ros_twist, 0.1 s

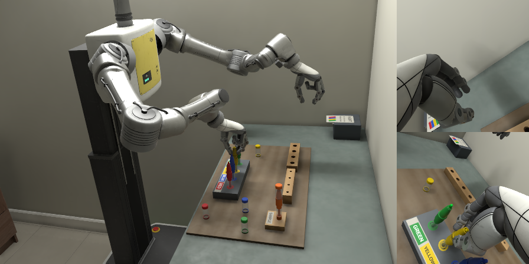R 485 -135 128, 1 1 -100, 86 51 2, 8, tips 16 36 134, 26 59 136, 6 62 135, -11 47 61. L 740 61 258, 0 0 -100, -100 0 0, 28, tips 15 -29 134, 26 -72 136, 7 -73 135, -11 -44 71. Camera 770 -1354 793, -29 86 -42, 95 28 -10

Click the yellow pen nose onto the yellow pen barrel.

right_twist: {linear: {x: -0.005, y: -0.007, z: -0.032}, angular: {x: 0.00, y: 0.00, z: 0.00}}
right_gripper: {position: 0.000}
right_thumb: {thumb_x: 0.010, thumb_y: 0.040, thumb_z: -0.020}
right_index: {index_x: 0.000, index_y: -0.020, index_z: -0.010}
right_middle: {middle_x: 0.000, middle_y: -0.020, middle_z: -0.010}
right_ring: {ring_x: 0.000, ring_y: 0.000, ring_z: 0.000}
left_twist: {linear: {x: 0.000, y: 0.000, z: 0.000}, angular: {x: 0.00, y: 0.00, z: 0.00}}
left_gripper: {position: 0.028}
left_thumb: {thumb_x: 0.000, thumb_y: 0.000, thumb_z: 0.000}
left_index: {index_x: 0.000, index_y: 0.000, index_z: 0.000}
left_middle: {middle_x: 0.000, middle_y: 0.000, middle_z: 0.000}
left_ring: {ring_x: 0.000, ring_y: 0.000, ring_z: 0.000}
